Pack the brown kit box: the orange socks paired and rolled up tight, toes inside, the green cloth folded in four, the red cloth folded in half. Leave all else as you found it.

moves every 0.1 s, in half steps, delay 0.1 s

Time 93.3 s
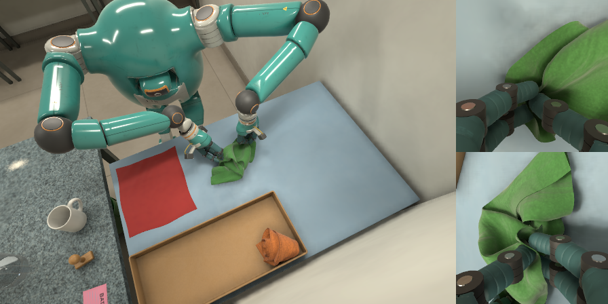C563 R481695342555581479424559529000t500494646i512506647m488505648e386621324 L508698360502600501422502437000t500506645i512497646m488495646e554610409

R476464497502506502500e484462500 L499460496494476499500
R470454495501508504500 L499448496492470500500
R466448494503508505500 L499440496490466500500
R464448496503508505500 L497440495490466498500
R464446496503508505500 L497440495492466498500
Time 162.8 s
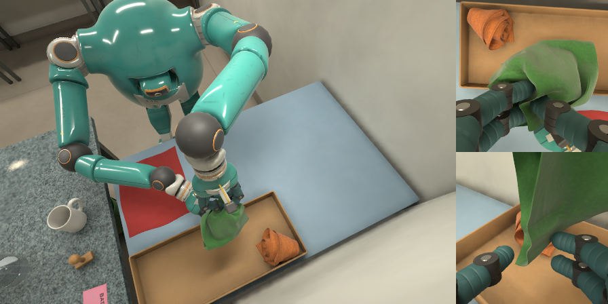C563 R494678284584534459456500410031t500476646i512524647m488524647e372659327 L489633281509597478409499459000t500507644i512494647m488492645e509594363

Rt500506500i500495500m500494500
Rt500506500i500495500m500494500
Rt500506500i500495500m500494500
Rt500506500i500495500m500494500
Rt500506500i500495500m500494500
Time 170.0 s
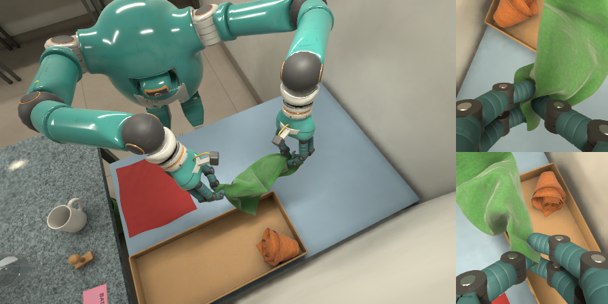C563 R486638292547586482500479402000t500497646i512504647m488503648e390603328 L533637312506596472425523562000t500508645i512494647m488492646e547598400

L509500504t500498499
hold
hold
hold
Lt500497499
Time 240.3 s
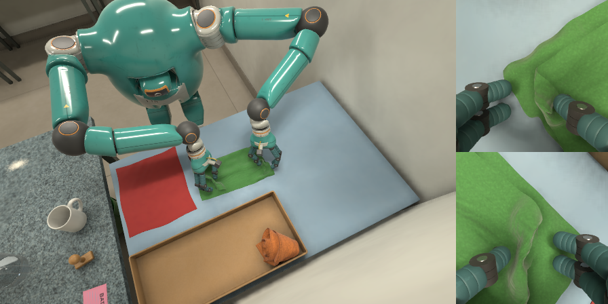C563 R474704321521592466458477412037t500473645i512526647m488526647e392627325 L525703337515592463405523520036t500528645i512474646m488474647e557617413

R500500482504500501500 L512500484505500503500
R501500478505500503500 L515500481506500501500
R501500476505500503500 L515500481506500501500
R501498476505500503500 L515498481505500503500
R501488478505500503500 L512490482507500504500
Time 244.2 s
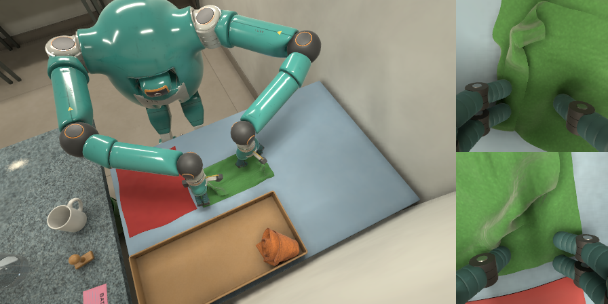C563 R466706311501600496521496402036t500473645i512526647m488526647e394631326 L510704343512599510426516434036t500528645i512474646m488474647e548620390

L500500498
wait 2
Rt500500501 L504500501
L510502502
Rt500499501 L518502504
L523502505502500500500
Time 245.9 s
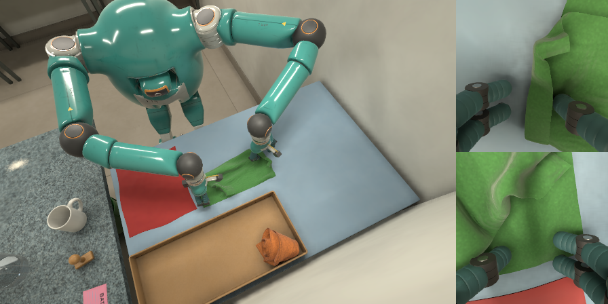C563 R466706311501600497521497402036t500473645i512526647m488526647e394631326 L522704349512599511426516434036t500527645i512474646m488474646e553618402

L516502520
L514502522
L513500523
L512498521
L511498517
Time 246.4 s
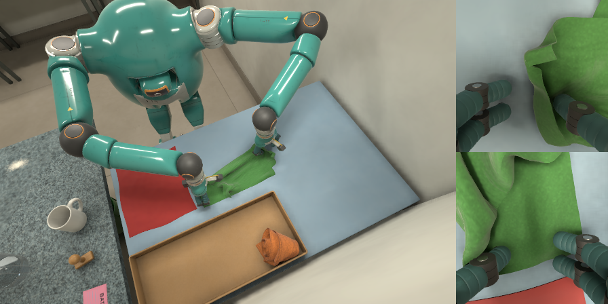C563 R466706311501600497521497402036t500473646i512526647m488526647e394631326 L526704355512599511426516434036t500528645i512474646m488474646e555617408

L508500510t500499500
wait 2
Lt500498500
hold
Lt500497499
L498494500t500496499
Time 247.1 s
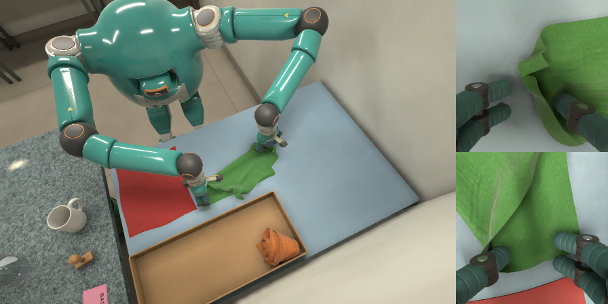C563 R466706311501600497521497402037t500473646i512526647m488526647e394631326 L528704358512599511426516434038t500529646i512474646m488474646e556616411

L496486499
R498506500 L486480499500498500500
L473480500
L459486501
Rt500499500 L450494503
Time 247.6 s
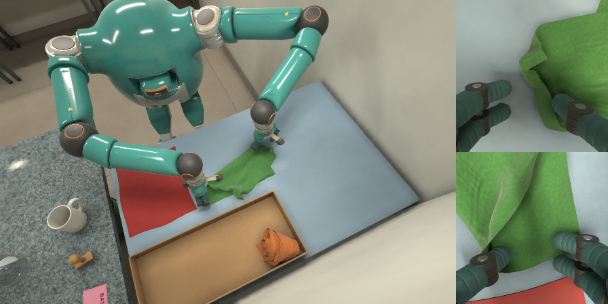C563 R466706311501600497521497402037t500473646i512526647m488526647e394631326 L523700358512599511427516434035t500526645i512474646m488474646e556615410

L458498503t500499500
L471500502t500501500
L485500501t500502500
hold
hold
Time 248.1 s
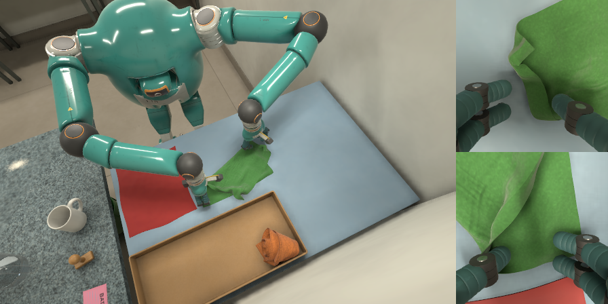C563 R466706311501600497521497402037t500473645i512526647m488526647e394631326 L515699359512599511427516434035t500527645i512474646m488474646e555616406

hold
L498504508498500500500
L499510514
L500516518
L500520518500502500500
L500518510
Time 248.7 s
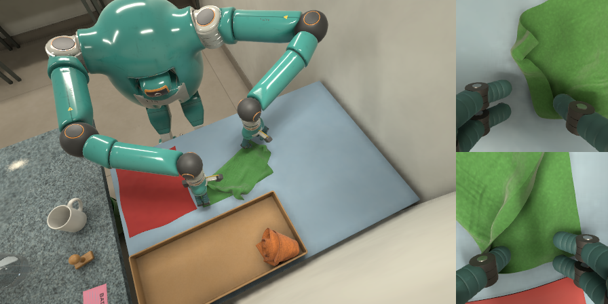C563 R466706311501600497521497402037t500473645i512526647m488526647e394631326 L515701361512599510427516434036t500527645i512474646m488474646e555616407

L500512502
L500506500
Rt500499501
hold
hold
L502500500
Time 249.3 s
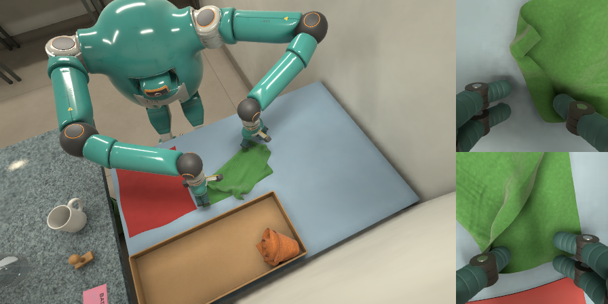C563 R466706311501600497521497402036t500473646i512526647m488526647e394631326 L515704363512599510426515434036t500527645i512474646m488474646e555617408

L505502503
L508502508
L513502513
Rt500498501 L519502517
L521502517
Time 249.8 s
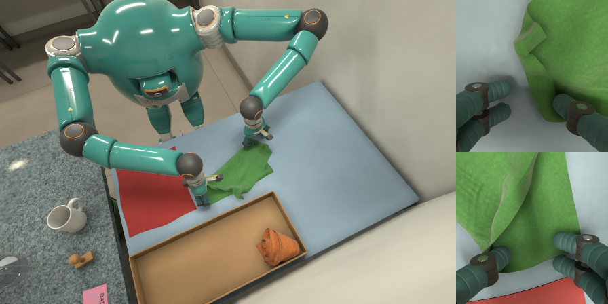C563 R466706311501600497521497402036t500473646i512526647m488526647e394631326 L517704365512599510426515434036t500528645i512474646m488474646e556617410

L519502517
L519502517
L521500517t500498500
Rt500499500 L521500517502498500500t500497500
L520500519t500495500
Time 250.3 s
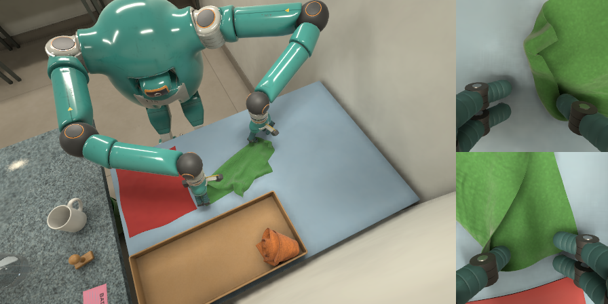C563 R466706311501600497521497402037t500472646i512526647m488526647e394631326 L522704369511599510426515434039t500531646i512474646m488474646e557615417

L520500519
L521500517t500495499
L519498515t500497499
L515498514
L512500511
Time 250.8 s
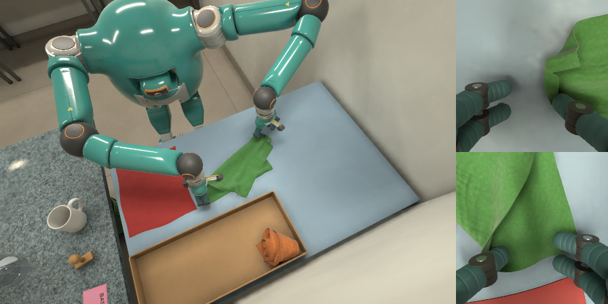C563 R466706311501600497521497402038t500472646i512526647m488526647e394631326 L528704374511599510427515434036t500527646i512474646m488474646e558613424

Rt500501500
L503502503
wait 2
Rt500501500
L502500500t500496499
Rt500502500 L505500503
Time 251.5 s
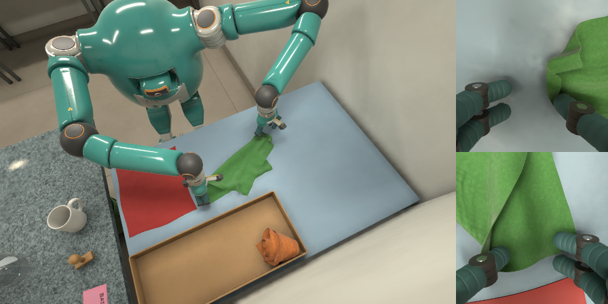C563 R466706311501600497521497402037t500472645i512526647m488526647e394631326 L529704375511599510427515434037t500528646i512474646m488474646e558613426

L511500507
L514502511
L515500514502500498500t500495499
L515498514502502498500
L517496514
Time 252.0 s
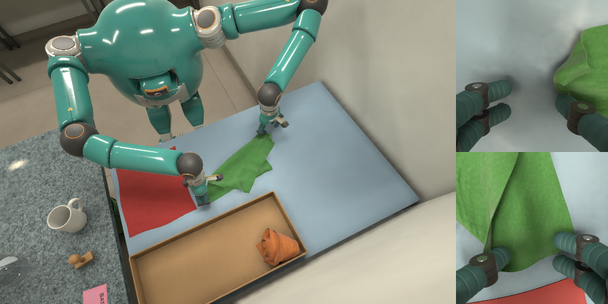C563 R466706311501600497521497402036t500473645i512526647m488526647e394631326 L532704378512599511427516434035t500527645i512474646m488474646e558612429

L514492511t500501500
L511486507t500503500
L507478504
L503474503
L500478500
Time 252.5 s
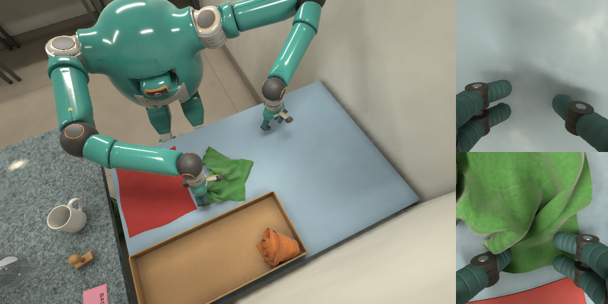C563 R466706311501600497521497402036t500474645i512526647m488526647e394631326 L535700380512599511426516434035t500527645i512474646m488474646e557610434

Rt500499501 L500486500
hold
hold
hold
R494498499500506500500 L494498480500508500500
R490488500500514500500 L486494460500516500500
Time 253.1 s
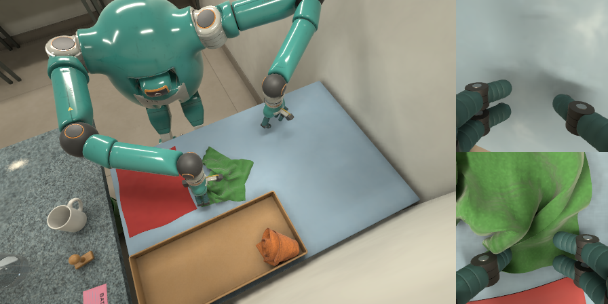C563 R466706311501600497521497402036t500474646i512526647m488526647e394631326 L535697380512599511426516435036t500527645i512474646m488474646e557609436

R485472501500522500500t500499500 L478490435500528500500
R483460502500528500500 L472488416500538500500
R483456504500532500500 L468486407500540500500
R481460510502538500500 L466488404500536500500e487510411
R483470523502548500500 L467492402500526500500e481508410
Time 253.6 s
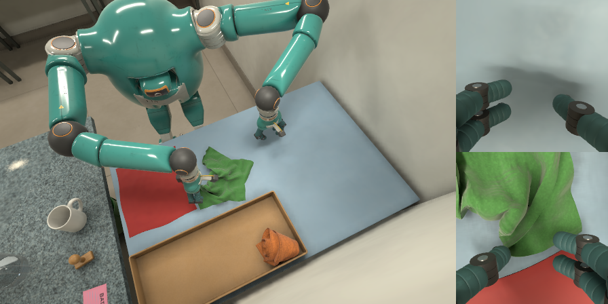C563 R462698312500600497499497400037t500472646i512526647m488526647e389626324 L529694362514599507411516457036t500527645i512474646m488474646e557613419

R484480533500556500500 L466494404500516500500
R486488542500564500500 L468498405
R487492546500568500500 L468500405
R489494547500568500500 L466504406
R492496545500566500500 L465506410
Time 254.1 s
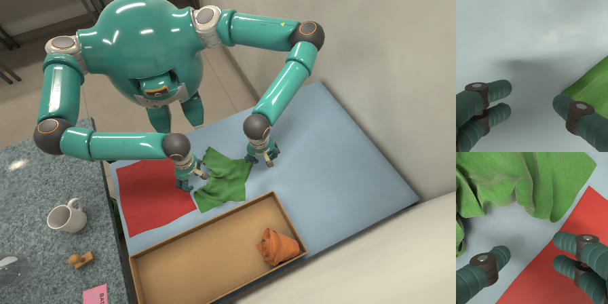C563 R458692321498600497448497415037t500472646i512526647m488526647e385622323 L519693335515599506406516470036t500527645i512474646m488474646e550617394

R496498546500564500500 L464512414
R500498545500562500500 L462520422
R502500544500560500500 L464526432
R505500542500562498500e511490505 L470530444
R508500537500564498500e515490505 L481532465
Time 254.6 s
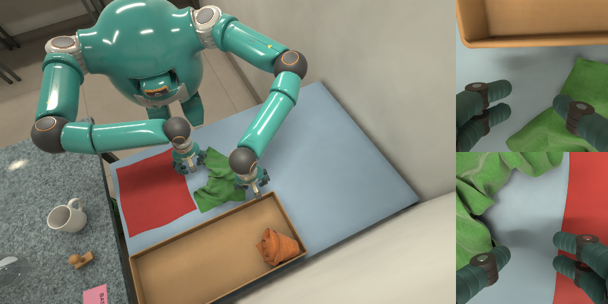C563 R457692333497600498409497459037t500472646i512526647m488526647e386620324 L509697313515599506406516470036t500527645i512474646m488474646e536624374

R512500529502562500500 L491530486
R509502523502550500500 L497526497
R507500514500534500500 L500516498
R503500507500516500500 L500508500
hold
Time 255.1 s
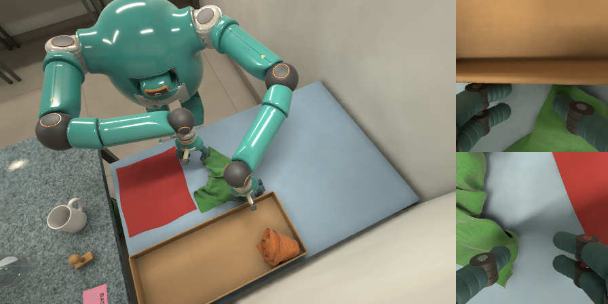C563 R459692341497600500400497507037t500472646i512526647m488526647e389618325 L507704308515599505406516469036t500527645i512474646m488474646e531628369

hold
R500500498500500500500
R500500498500502500500
R502498500500506500500 L503500503t500501501
R502496500500512500500 L509502506
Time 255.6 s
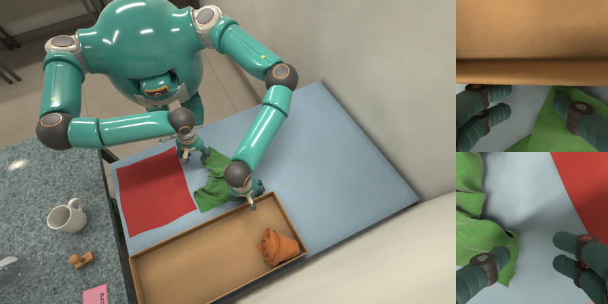C563 R459692341497600500401497510037t500472646i512526647m488526647e389618325 L507704308515599505406516470035t500527645i512474646m488474646e531628369

R504496501500522500500 L522502511500504502500
R508496502500532498500 L535502518500506502500
R511498505500538498500 L546504523500508500500
R511500505500540500500 L552504526500510500500
R511500505500540500500 L555504527500512500500
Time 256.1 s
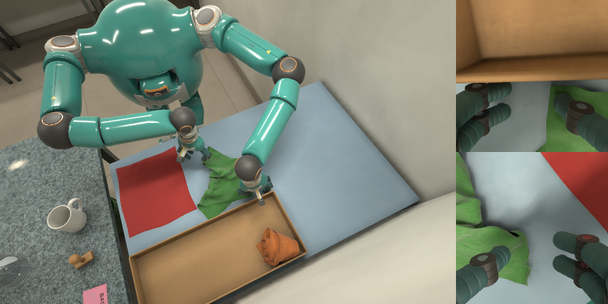C563 R461691342498600501407498536037t500472646i512526647m488526647e390618325 L515704312514599504405515474036t500528646i512474646m488474646e537627375

R511500505500542500500 L556502525500512498500
R512500503500542500500 L555502527502510498500e525488532
R512500503500542500500 L555504527502510500500t500499500e525488534
R511500505500542500500 L555504527500512500500
R513500505500542500500 L556502525500512498500
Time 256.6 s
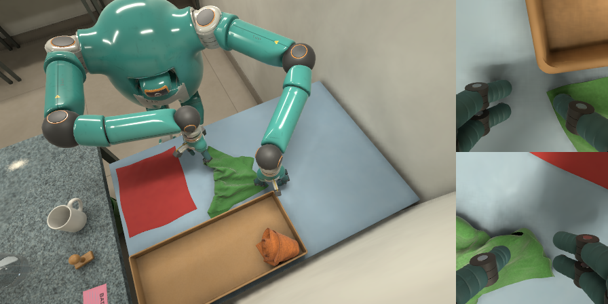C563 R464691343498600502428497570037t500472646i512526647m488526647e393618326 L530704319514599502402515484036t500527646i512474646m488474646e545625384

R513500505500542500500 L550498522500512500500
R515500505500542500500 L539492517501512504500
R517502506500538500500 L516482510500514508500
R517502506500534500500 L491476504500518510500
R515504505500526500500e517494508 L467478503499522512500t500501500
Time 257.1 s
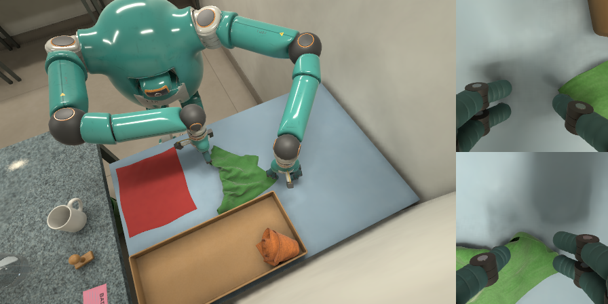C563 R469691344499600503460497592037t500472646i512526647m488526647e397617328 L539702324511599500401511497035t500527646i512474646m488474646e550623393

R513506505500520500500 L452482503501524513500
R512504503500514500500 L454488502502520509500
R506502501500510500500 L467492499501512506500
R502502500 L484496500499506504500
L496500501
